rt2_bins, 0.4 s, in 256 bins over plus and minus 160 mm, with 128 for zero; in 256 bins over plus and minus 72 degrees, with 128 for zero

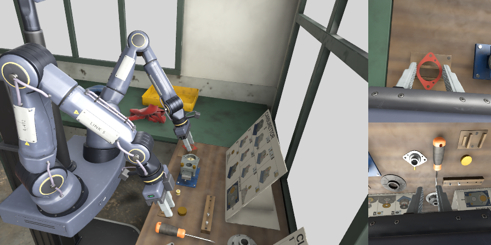R 448 -178 157, 37 2 -93, -6 100 0, 24. L 429 318 43, 41 -1 -91, -1 -100 0, 51. Base. Camera 564 -691 757, -14 85 -50, 98 20 5

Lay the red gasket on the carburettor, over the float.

0 128 128 128 128 128 128 198 136 89 166 128 128 128 160 128 128 128
